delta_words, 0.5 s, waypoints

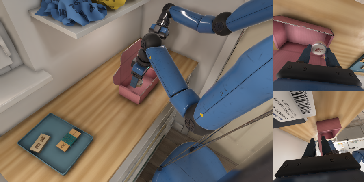R 111 544 831, -41 66 -62, 83 -1 -55, 24. L 35 570 590, -18 98 10, -49 -1 -87, 49. Base. Camera 674, 4 73 68, 100 -6 0

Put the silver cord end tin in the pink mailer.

R right 0 L right 55 down 47 away 81 cw 5 close 5 B500500500
